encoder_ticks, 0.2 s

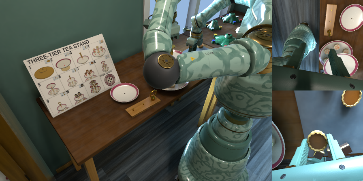R joints 82 58 -105 125 94 -87 108, 348 -241 102, -1 0 -100, -19 -98 0, 41. L joints 94 53 -65 125 160 -143 -172, 361 225 359, 0 0 -100, 84 -55 -1, 52. Torso joints 375. Base. Camera 119 848 752, 37 -64 -67, -87 -50 0
2980,2707,855,3471,3119,1058,3273,41,3114,2652,1314,3474,3870,421,89,52,375,0,0,2048

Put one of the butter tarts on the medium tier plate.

3046,2664,884,3418,3232,1008,3227,40,3114,2652,1314,3474,3870,421,88,52,375,0,0,2048
